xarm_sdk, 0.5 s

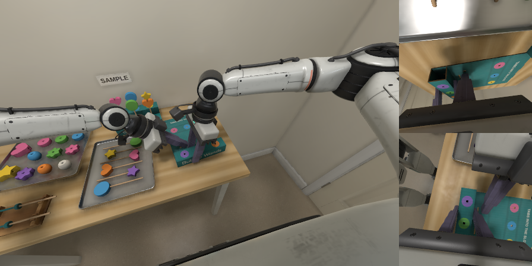R 422 -67 25, -3 21 -98, 99 14 0, 43. L 478 -43 20, 9 -65 -75, 99 12 1, 0. Base. Camera 143 -20 445, 65 -17 -74, -25 -97 0
right.set_servo_cartesian([421.6, -67.2, 25.1, -179.9, -12.3, 97.8])
right.set_gripper_position(285)
left.set_servo_cartesian([477.9, -42.9, 19.5, 178.9, 41.0, 96.1])
left.set_gripper_position(0)
base.move(0.0, 0.0, 0.0)

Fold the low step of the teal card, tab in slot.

right.set_servo_cartesian([427.9, -66.7, 16.6, -180.0, -12.2, 97.8])
right.set_gripper_position(266)
left.set_servo_cartesian([476.0, -41.8, 8.5, 179.9, 40.0, 96.5])
